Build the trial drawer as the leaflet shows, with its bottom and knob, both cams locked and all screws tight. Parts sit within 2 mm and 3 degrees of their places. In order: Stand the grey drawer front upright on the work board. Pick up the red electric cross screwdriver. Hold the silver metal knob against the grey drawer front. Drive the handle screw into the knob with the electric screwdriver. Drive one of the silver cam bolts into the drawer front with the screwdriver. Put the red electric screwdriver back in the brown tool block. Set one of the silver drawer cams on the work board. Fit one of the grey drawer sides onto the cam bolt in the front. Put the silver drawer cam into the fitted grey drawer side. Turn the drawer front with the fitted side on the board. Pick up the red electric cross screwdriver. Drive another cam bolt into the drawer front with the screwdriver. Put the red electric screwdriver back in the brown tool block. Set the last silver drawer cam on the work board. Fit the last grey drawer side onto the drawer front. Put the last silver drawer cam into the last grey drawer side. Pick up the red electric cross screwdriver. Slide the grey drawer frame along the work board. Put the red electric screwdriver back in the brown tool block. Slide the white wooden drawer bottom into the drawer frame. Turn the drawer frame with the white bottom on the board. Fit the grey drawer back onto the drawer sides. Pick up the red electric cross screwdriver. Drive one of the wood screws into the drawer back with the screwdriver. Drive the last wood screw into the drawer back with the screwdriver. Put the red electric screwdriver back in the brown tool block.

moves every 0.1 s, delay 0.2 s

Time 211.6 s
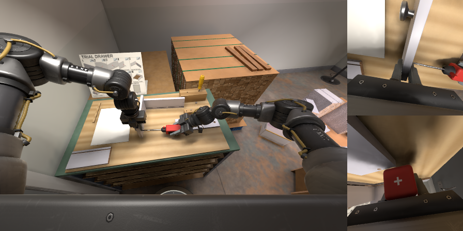C552 R499647335423563497505501400042e608583315 L455638333500600499600500506016e404538323 E500552

L512500501
R488498499 L513500501501501495500
hold
R487499498 L514500501
hold
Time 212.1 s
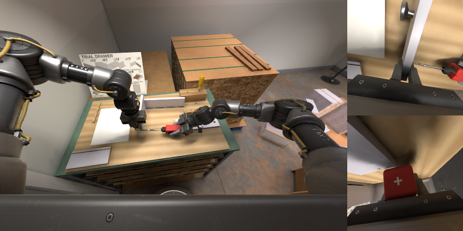C552 R499647335423564497505501400042e608583316 L455638333500600499600500506016e404537323 E500552

hold
R487498499
L515500501
R486498498
hold
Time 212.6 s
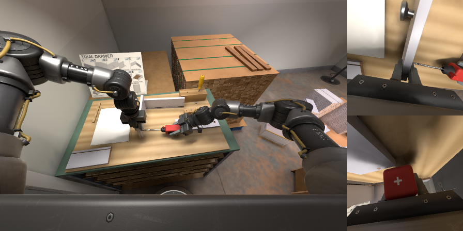C552 R498647335423563498505502400042e608583316 L455638333500600499600500506016e404537323 E500552

R485498498
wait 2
R488498499 L511500501500500496500
R492499499499500500500 L507500500500500497500
R495499500 L504500500500500499500
R498499500500500501500 L501500500500500500500
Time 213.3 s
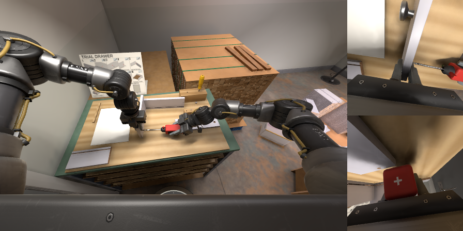C552 R498646335423564498505502400042e608583316 L455638333500600499600500506016e404537323 E500552

R501499500
R505499500
R509499501 L500500500
R512499501
R509499500
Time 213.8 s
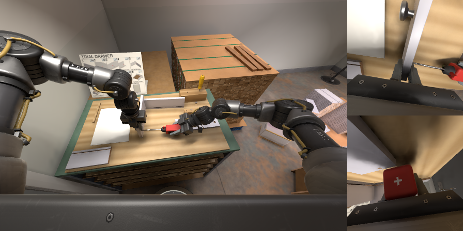C552 R500647335423563497505502400042e609583315 L455638333500600499600500506016e404537323 E500552

hold
hold
hold
R509489504497505499500
R516478509492510498500
R517468518485519497500
